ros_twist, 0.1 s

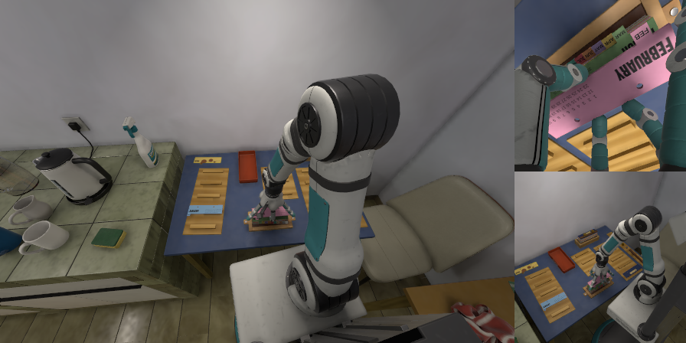R 384 13 89, 0 0 -100, 99 -16 0, 50, tips 0 -33 147, 102 -33 139, 19 26 146, -20 26 146, -99 -32 141. Base. Camera 15 168 844, 62 -16 -77, -24 -97 0

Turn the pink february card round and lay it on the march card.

twist: {linear: {x: 0.013, y: 0.006, z: -0.014}, angular: {x: 0.00, y: 0.00, z: 0.00}}
gripper: {position: 0.035}
thumb: {thumb_x: 0.000, thumb_y: 0.000, thumb_z: 0.000}
index: {index_x: 0.000, index_y: 0.000, index_z: 0.000}
middle: {middle_x: 0.000, middle_y: 0.000, middle_z: 0.000}
ring: {ring_x: 0.000, ring_y: 0.000, ring_z: 0.000}
little: {little_x: 0.000, little_y: 0.000, little_z: 0.000}
cmd_vel: {linear: {x: 0.000, y: 0.000}, angular: {z: 0.00}}
